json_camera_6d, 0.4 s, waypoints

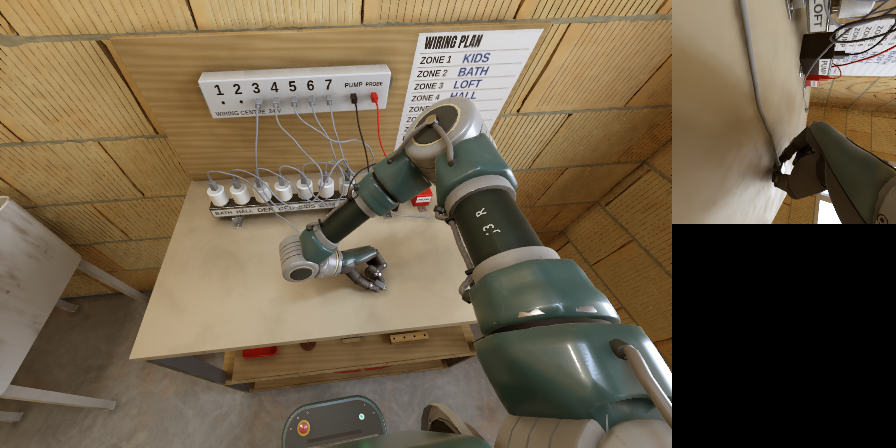R 99 140 612, 64 72 27, 54 -67 51, 4, tips 15 33 125, 16 59 127, 6 44 74, -10 40 66, -22 39 59. Base. Head -9 52. Camera 583, 0 -61 -79
{"arm": {"position": [0.099, 0.140, 0.612], "rotation": [-0.551, 0.180, 0.815, 0.540, -0.668, 0.512], "gripper": 0.004, "thumb": [0.015, 0.033, 0.125], "index": [0.016, 0.059, 0.127], "middle": [0.006, 0.044, 0.074], "ring": [-0.010, 0.040, 0.066], "little": [-0.022, 0.039, 0.059]}, "base": [0.000, 0.000, 0.000], "head": [-0.152, 0.910]}

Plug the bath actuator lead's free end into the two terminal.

{"arm": {"position": [0.100, 0.136, 0.606], "rotation": [-0.552, 0.180, 0.814, 0.541, -0.666, 0.514], "gripper": 0.000, "thumb": [0.016, 0.047, 0.120], "index": [0.018, 0.045, 0.121], "middle": [0.006, 0.044, 0.072], "ring": [-0.010, 0.040, 0.063], "little": [-0.021, 0.040, 0.056]}, "base": [0.000, 0.000, 0.000], "head": [-0.153, 0.909]}
